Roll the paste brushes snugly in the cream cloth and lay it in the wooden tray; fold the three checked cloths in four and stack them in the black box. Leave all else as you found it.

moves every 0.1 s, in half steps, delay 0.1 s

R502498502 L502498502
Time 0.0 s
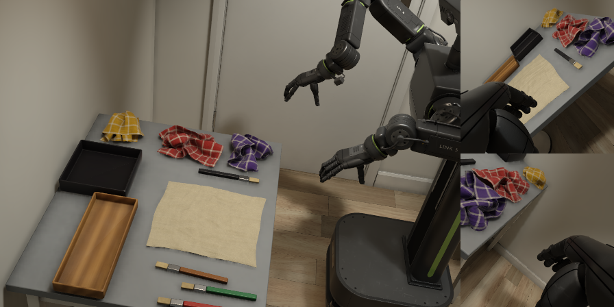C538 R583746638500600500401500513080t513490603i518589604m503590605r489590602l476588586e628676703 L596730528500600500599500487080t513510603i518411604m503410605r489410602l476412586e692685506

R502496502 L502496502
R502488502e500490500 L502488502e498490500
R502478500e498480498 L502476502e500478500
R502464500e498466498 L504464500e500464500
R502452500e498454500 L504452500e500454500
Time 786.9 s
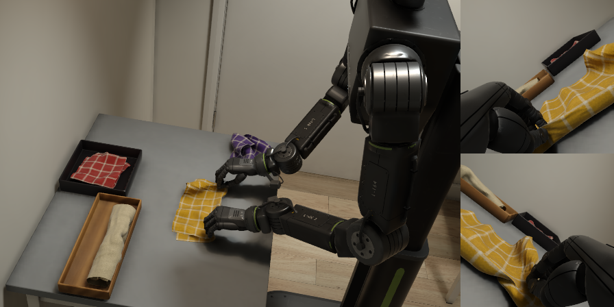C538 R524768552455589495411456511000t514544600i518548605m503547605r490543602l476545592e606698598 L519768512459590516589543488000t514460602i517450605m504453604r490457602l477455592e596700451

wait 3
Rt501507497i499490497r500501500l500501500
Rt500499500i499494498m500498499r500503500l500503500
Rt499489503i500500499m500502500r500506500l500505500
Rt499486504i500502500m500503501r500506500l500505500
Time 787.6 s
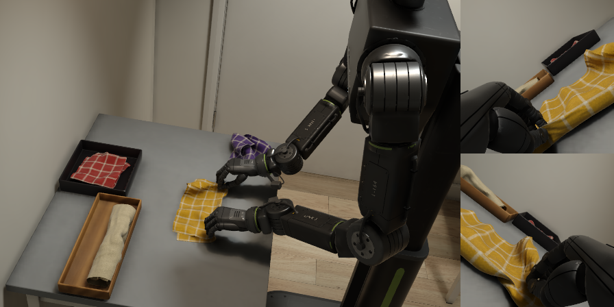C538 R524768552455589495411456511000t514543601i518548605m503547605r490544602l476546592e607698598 L519769512459590516589543488000t514460602i517450605m504453604r490457602l477455592e596700451

Rt498485503l500505500
Rt499492502
Rt500495500i500503500m500503500r500503500l500504500
Rt500498500i500502500
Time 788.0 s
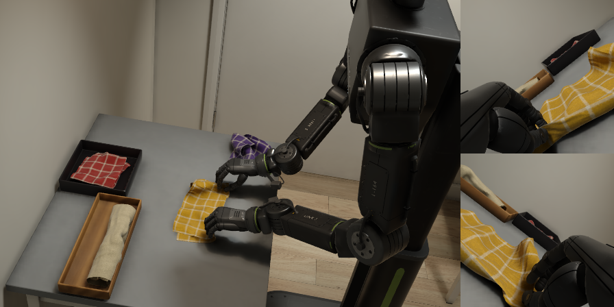C538 R524768552455589495411456511008t513529604i518550605m503550605r490550602l476551592e607698598 L519769512459590516589543488000t514460602i517450605m504453604r490457602l477455592e596700451

R502498498
hold
Rt500497500i500503500m500502500r500503500l501502500
R502498500
Rt500496500i500504500m500504500r500504500l500504500
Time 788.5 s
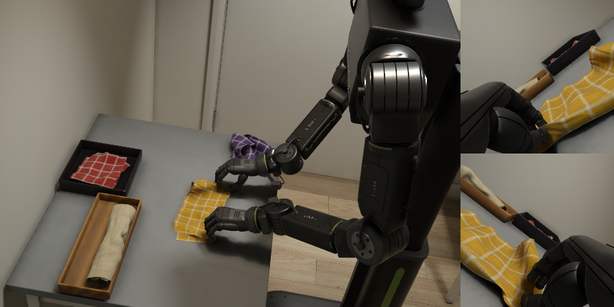C538 R524768552455589495411456511014t513526604i518553605m503553605r490553602l477555592e607698598 L519769512459590516589543488000t514460602i517450605m504453604r490457602l477455592e596700451

R504496500
R504492500500500498500t500496500i500503500m500503500r500503500l500504500
R504488500499500492500m500502500l500502500
R506478503497500488500t500496500i500503500m500503500r500503500l500503500
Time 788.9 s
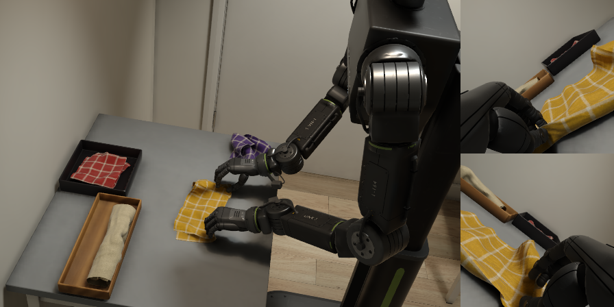C538 R524768552455589495411456511020t513523604i518556605m503556605r489557602l477558592e607698598 L519769512459590516589543488000t514460602i517450605m504453604r490457602l477455592e596700451

R508470505497500486500t500498500
R507462507498500484500t500497500i500503500m500503500r500503500l500503500e501484534
R505460509498500484500
R503460512498500482500t500498500i500502500m500502500r500502500l500502500
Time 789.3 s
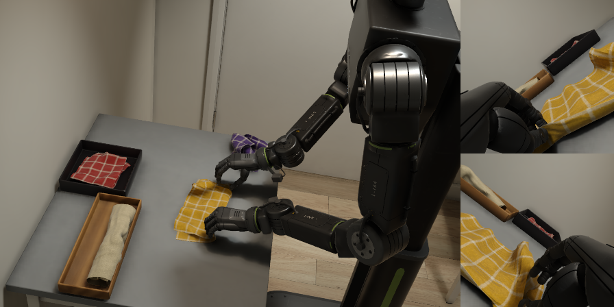C538 R525764553462592494408463512028t513519604i518560605m503560605r489560602l477562592e608696602 L519769512459590516589543488000t514460602i517450605m504453604r490457602l477455592e596700451

R498464516498500480500
R494466520496500476500t500498500i500501500m500501500r500501500l500501500
R489468525497500474500
R483470528497500474500i500501500m500501500r500502500l500502500
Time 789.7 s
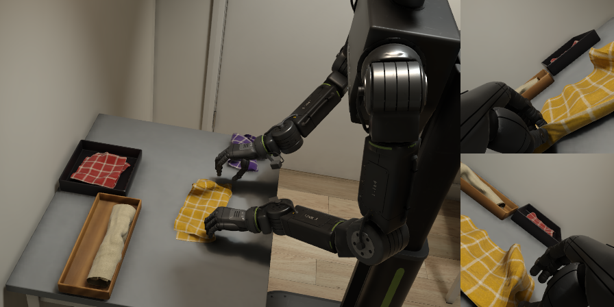C538 R526758555472596493404473513032t512517604i518562605m503562605r489562603l477564592e606693608 L519769512459590516589543488000t514460602i517450605m504453604r490457602l477455592e596700451

R479470532497498472500i500501500m500501500
R479476528496498478500l500501500
R486482519
R495490508499500492500
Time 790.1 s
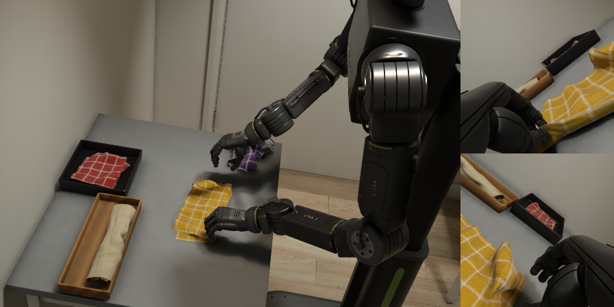C538 R523755560485598491402486513034t512516604i518563605m503563605r489564603l477565592e601690614 L519769512459590516589543488000t514460602i517450605m504453604r490457602l477455592e596700451

R500496502
hold
hold
hold
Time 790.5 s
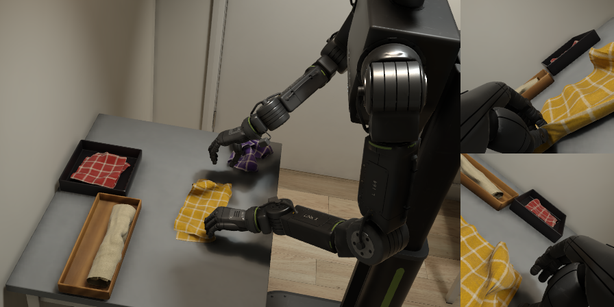C538 R522753561490599490401491513034t512516604i518563605m503563605r489564603l477566592e599689615 L519769512459590516589543488000t514460602i517450605m504453604r490457602l477455592e596700451

R509514489502502500500r500499500
R516528479502506500500l500499500
R523540472502508500500
R523542470502508500500
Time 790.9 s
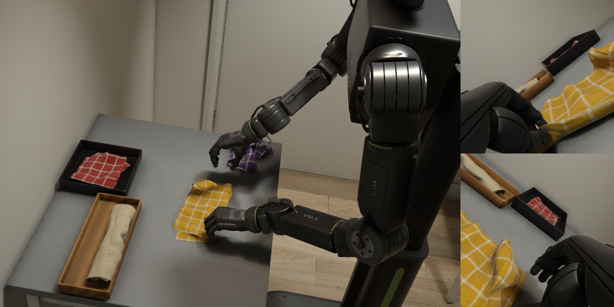C538 R523756560490599491401491514034t512516604i518563605m503563605r489563603l477565592e600690614 L519769512459590516589543488000t514460602i517450605m504453604r490457602l477455592e596700451

R521540474502508500500i500499500m500499500
R516536479502508500500e505518468
R512534485
R507530491
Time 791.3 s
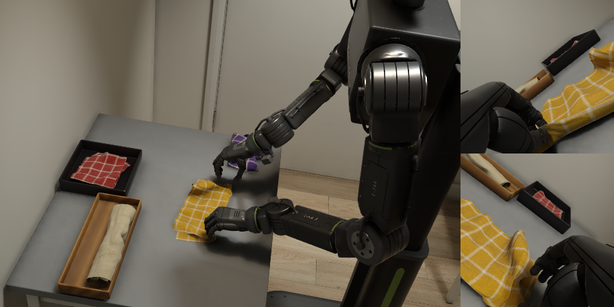C538 R526762556490599493402491518033t512516604i518562605m503562605r489563603l477565592e602693607 L519769512459590516589543488000t514460602i517450605m504453604r490457602l477455592e596700451

R505528492
R503526494
R503524494
R502522496
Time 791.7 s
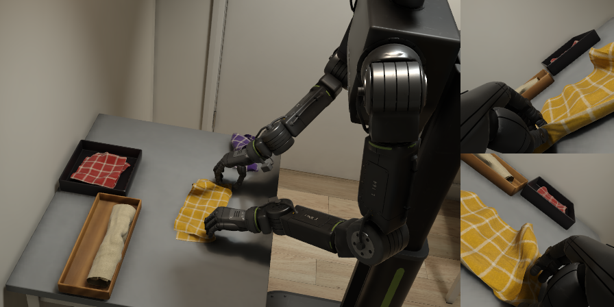C538 R527767555490599493402491519033t512516604i518562605m503562605r489563603l477565592e602695605 L519769512459590516589543488000t514460602i517450605m504453604r490457602l477455592e596700451

R502520498
R502516498
R502510498
hold
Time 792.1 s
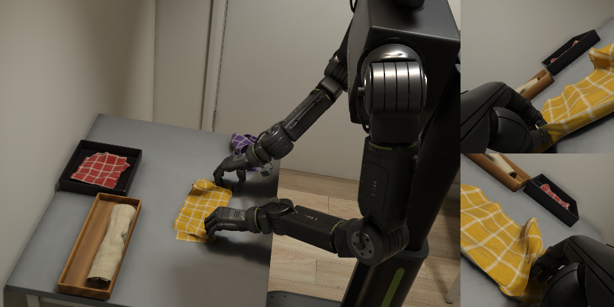C538 R527770554490599493402491519033t512516604i518562605m503562605r489563603l477565592e602696603 L519769512459590516589543488000t514460602i517450605m504453604r490457602l477455592e596700451

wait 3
R500500500
R500502500
hold
hold
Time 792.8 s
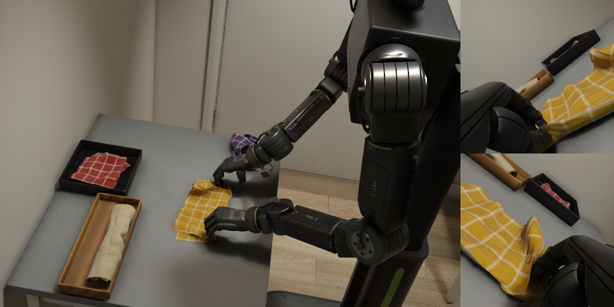C538 R527771554490599493402491519033t512516604i518562605m503562605r489563603l477565592e601696602 L519769512459590516589543488000t514460602i517450605m504453604r490457602l477455592e596700451

R500500498
R500502498t500502500i500497500m500497500r500497500l500498500
Rt500503500i500498500m500499500r500493500l500493500
Rt501510499i500495499m500497499
R502500500t500499500i500499500m500499500r500499500l500499500
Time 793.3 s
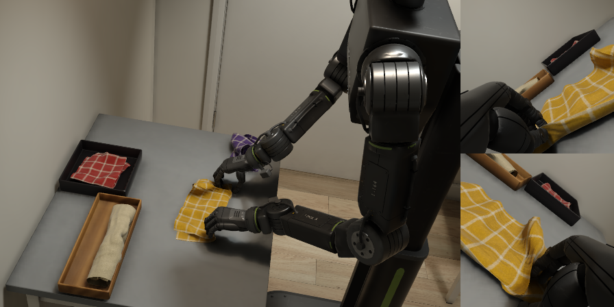C538 R527771554490599493402491519030t513517604i518560605m503560605r489560603l476562592e601696602 L519769512459590516589543488000t514460602i517450605m504453604r490457602l477455592e596700451

R502500500t500504499i500497499m500497499r500496500l500496500
Rt500499501i500500501m500499501r500500499l501500500
Rt500503500i500499500m500499500r500497500l501497500
Rt501511498i500495499m500498499r500498500l500498500
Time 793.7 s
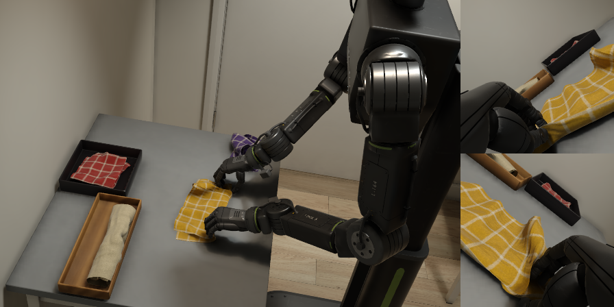C538 R527771554490599493402491519023t513522604i518557605m503558605r489556602l477557592e601696602 L519769512459590516589543488000t514460602i517450605m504453604r490457602l477455592e596700451

R502502500t500503500i500496500m500496500r500499500l500499500
Rt500502500i500499500m500499500r500497500l500497500
R500502498t500508498i500496499m500497500r500497500l500497500
R500502498t501517494i499491497m500495498r500496500l500496500
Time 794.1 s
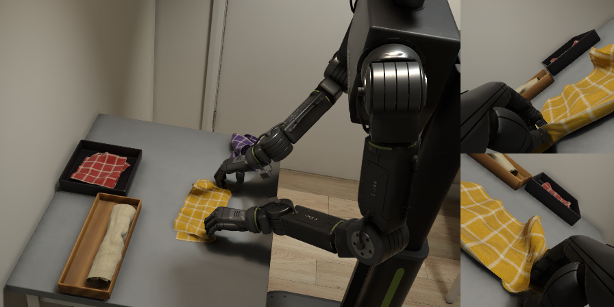C538 R527771554490599493402491519016t513526604i518554605m503555605r489554602l477556592e601696602 L519769512459590516589543488000t514460602i517450605m504453604r490457602l477455592e596700451

R500504498
Rt501507498i500495499r500498500l500498500
R500504500t500501500i500498500m500499500r500498500l500498500
Rt500498501i500499501m500499501
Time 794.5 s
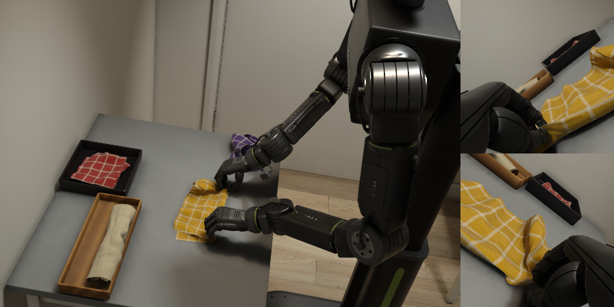C538 R527772554490599493402491519001t514537601i517549603m503552603r489550602l477552592e601697601 L519769512459590516589543488000t514460602i517450605m504453604r490457602l477455592e596700451

Rt500497501i500500501r500498500l500498500
Rt500496502i500501501
Rt499496501r500498500l500498500
R502504498t499496501i500501500m500501501
hold
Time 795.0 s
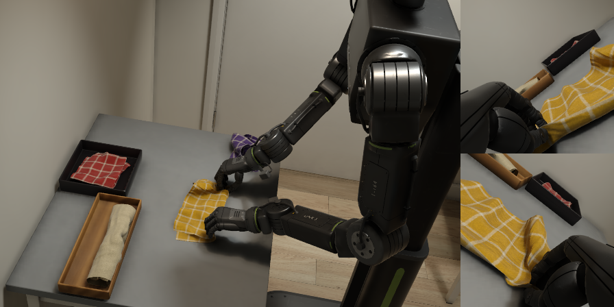C538 R526772554489599493402491519004t513532603i517549605m503550604r489547602l477549592e601697601 L519769512459590516589543488000t514460602i517450605m504453604r490457602l477455592e596700451

Rt500498501i500501500r500501500l500501500
Rt500498502i500500501m500500502r500502500l500503500
R504502500t500499501m500502501r500500499l500501500
Rt501507498i500495499m500499501r500498500l500499500
Rt501516494i500490496m500496499r500497500l500497500
R502504500t502516493
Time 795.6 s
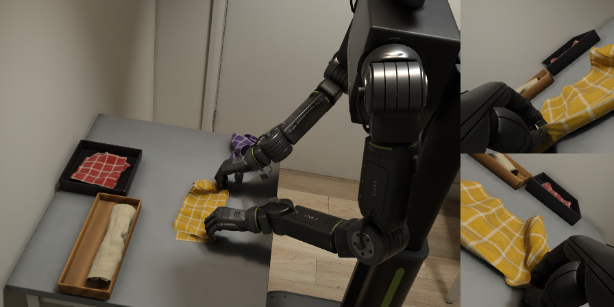C538 R526772554489599493402491519005t513532603i517549605m503550604r489548602l477550592e601697601 L519769512459590516589543488000t514460602i517450605m504453604r490457602l477455592e596700451

Ri500492497m500496499l500498500
Rt501514494r500499500
hold
Ri499491496m501496499
Ri499490496r500499500l501499500
hold
R502502498m500496499
hold
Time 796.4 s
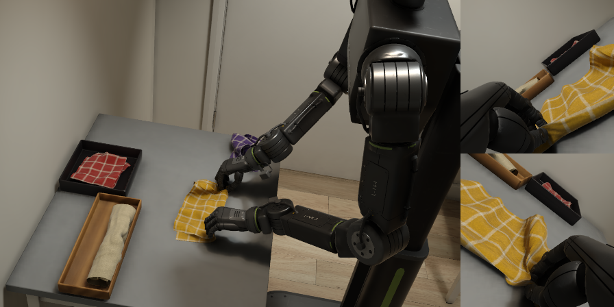C538 R526772554489599493402491519000t514536603i518547605m504549604r489544602l477546592e601697601 L519769512459590516589543488000t514460602i517450605m504453604r490457602l477455592e596700451

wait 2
R502496500t501514493 L500494500498500498500
R502488500 L498490500499500494500
R500480502500498500500 L496484500499500490500
R498472504m500496499 L494478499499500488500
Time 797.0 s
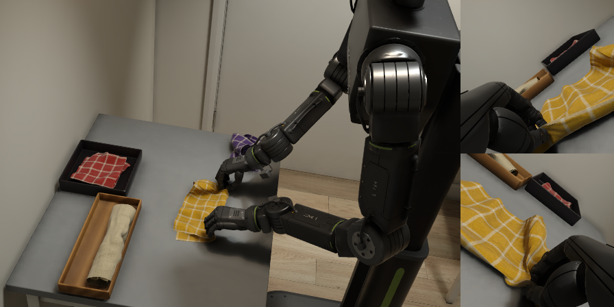C538 R527771554490599493402491519000t514536602i518547605m504548604r489544602l477545592e601696602 L519768512460590516590542488000t514460602i517450605m504453604r490457602l477455592e597700451

R494466503500498498500 L492474501497500486500
R489462505500498498500 L488470501498500484500
R483456504500496498500 L484464502498500482500
R477452506500496498500 L478460502498500482500
